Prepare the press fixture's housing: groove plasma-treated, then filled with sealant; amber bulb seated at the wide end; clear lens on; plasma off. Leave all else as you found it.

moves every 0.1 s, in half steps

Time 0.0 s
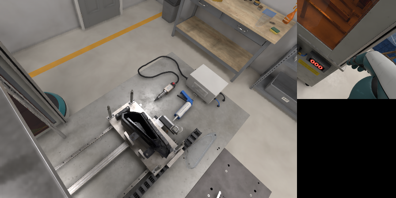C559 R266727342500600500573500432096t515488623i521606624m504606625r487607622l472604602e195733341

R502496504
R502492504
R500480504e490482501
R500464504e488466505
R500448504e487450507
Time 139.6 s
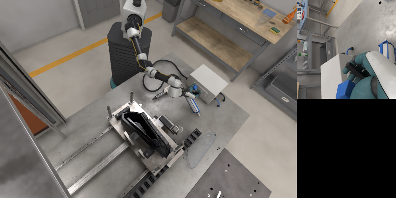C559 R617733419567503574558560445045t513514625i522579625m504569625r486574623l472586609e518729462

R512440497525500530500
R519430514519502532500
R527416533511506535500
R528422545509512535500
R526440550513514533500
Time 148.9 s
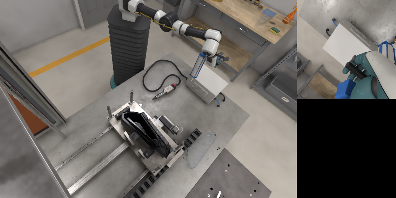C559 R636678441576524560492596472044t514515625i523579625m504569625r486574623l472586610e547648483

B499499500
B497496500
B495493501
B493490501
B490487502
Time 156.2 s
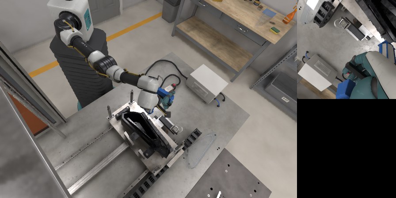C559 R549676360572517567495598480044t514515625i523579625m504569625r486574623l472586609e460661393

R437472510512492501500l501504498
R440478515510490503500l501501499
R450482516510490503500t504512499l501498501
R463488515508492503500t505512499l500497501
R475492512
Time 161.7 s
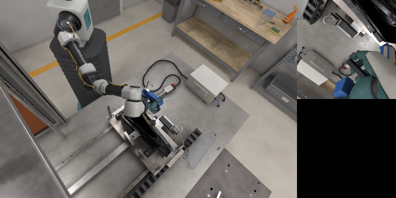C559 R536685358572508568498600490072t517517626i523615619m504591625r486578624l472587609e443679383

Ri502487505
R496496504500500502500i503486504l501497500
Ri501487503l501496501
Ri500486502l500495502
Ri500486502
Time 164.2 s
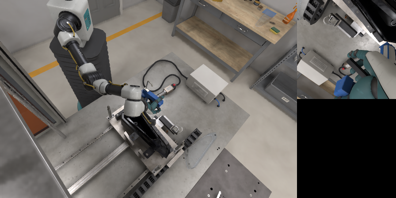C559 R536684358572508568498599490073t516518627i530621617m504591625r485580624l472590608e444679383

R495484506t501514499r501486499l502492501
R496482504
R496484504l500496502
Rl500495502
R495492506t500513499l499495502
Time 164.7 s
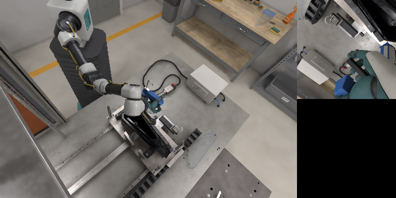C559 R536682358572508569499599489072t516519627i530621617m504591625r485581624l471589609e444678383

R495492506l500493502
Rl501492502
Rl503490502
R493486505
R490472505498500502500
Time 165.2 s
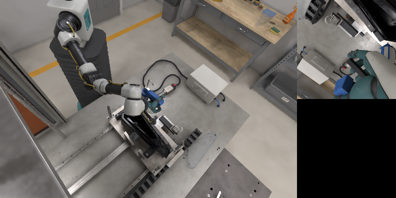C559 R536681358572508568499599489072t517519627i530621617m504591625r485580624l471587609e444678383

R474464504
R451470504502500504500
R434484500507500507500
R425496489511502507500
R424504479513502507500
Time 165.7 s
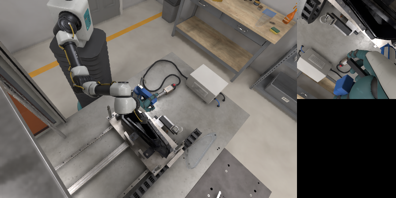C559 R524677357573507568498600491072t517519627i530621617m504591625r485580624l471587609e432679376

R422512473515502507500
R423514463515504507500
R424514449516508505500
R436516448514508505500
R459520466510504505500
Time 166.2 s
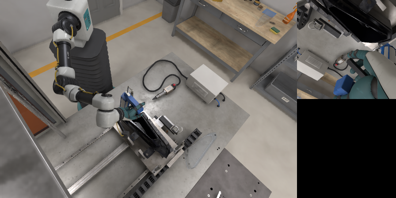C559 R509682345576502565496600502073t517519627i530621617m504591625r485580624l472587609e414674369

R481518490
R495508506504500504500
R497500508
hold
hold
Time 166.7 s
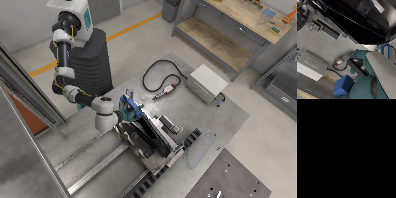C559 R508684344576501565496600503073t517519627i530621617m504591625r485580624l472587609e413674369

hold
hold
R491498507
R489502509
R489506507
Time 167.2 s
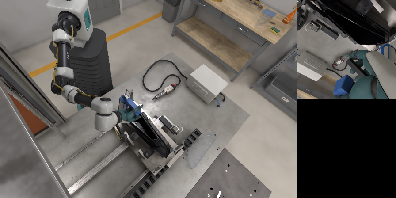C559 R507685345576501565495600503073t517519627i530621617m504591625r485579624l472587609e412674369

R491504505504500502500
hold
hold
hold
Ri492495503l501498500
Ri492488506
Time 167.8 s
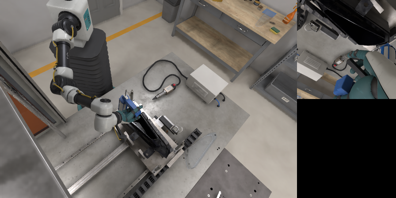C559 R507687345576501565496600504072t517519627i528620617m504591625r485580624l472587609e411674368

Ri494487506l502497500
Ri500487505l502494501
Rt501513499i503486504l502491501
Ri503486503l502490502
Ri504486503l501491502
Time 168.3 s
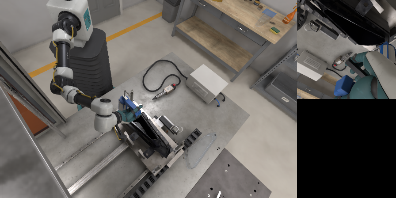C559 R507687345576501565496600504062t516518627i525599625m504591625r486579624l473587608e411674368

Rt502514499i503486502l500493502
Ri502486501r500489499
Rt502515499i500488501l499493502
hold
hold
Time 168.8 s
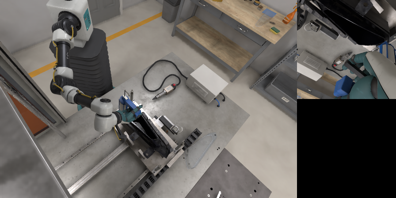C559 R507687345576501565496600504058t515517627i527589627m504591625r486577624l473586609e411674368

Ri500504500l500499500
R495494506502500502500i502512498l500500499
Ri503513497l501501499
Rt502514499i504513496r500488499l501498500
R495494506502500504500t502512499i505513495l501494501
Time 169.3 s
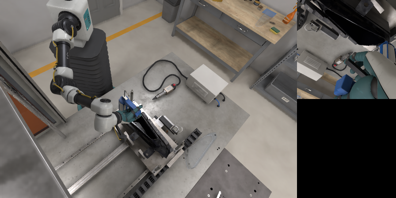C559 R507687345576500565496600503064t516519627i529604624m504591625r486581624l473590608e411674368

Ri504513495l501490502
Rt501512499i501507497l500491502
Ri499503499r501485498l499493502
hold
R493494505
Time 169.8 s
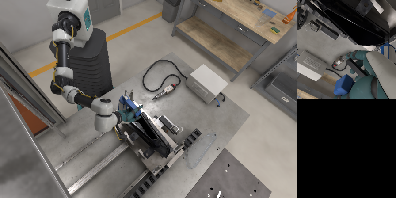C559 R507687345576501566496600503070t517519627i532616619m504591625r485580624l471587609e411674369

hold
hold
hold
R492494497504504504500
R487494487504506504500
